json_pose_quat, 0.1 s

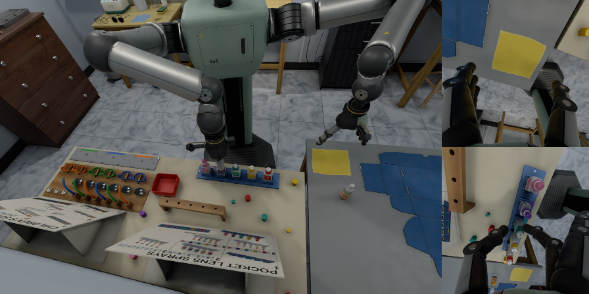R 497 -50 913, -5 0 -100, -99 -13 5, 23, tips 0 -21 145, 23 100 132, 0 20 147, -23 103 129. L 418 393 890, -1 0 -100, 4 -100 0, 126, tips 0 76 145, 23 -74 147, 0 -74 147, -23 -74 147. Base. Camera 916 24 1557, -60 -9 -79, 1 99 -12
{"right": {"position": [0.497, -0.050, 0.913], "rotation": [0.019, 0.752, -0.658, -0.018], "gripper": 0.023, "thumb": [0.000, -0.021, 0.145], "index": [0.023, 0.100, 0.132], "middle": [0.000, 0.020, 0.147], "ring": [-0.023, 0.103, 0.129]}, "left": {"position": [0.418, 0.393, 0.890], "rotation": [0.002, -1.000, -0.022, 0.003], "gripper": 0.126, "thumb": [0.000, 0.076, 0.145], "index": [0.023, -0.074, 0.147], "middle": [0.000, -0.074, 0.147], "ring": [-0.023, -0.074, 0.147]}, "base": [0.000, 0.000, 0.000]}

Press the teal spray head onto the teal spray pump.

{"right": {"position": [0.535, -0.036, 0.917], "rotation": [0.022, 0.828, -0.561, -0.016], "gripper": 0.024, "index": [0.023, 0.103, 0.128], "ring": [-0.023, 0.102, 0.130]}}
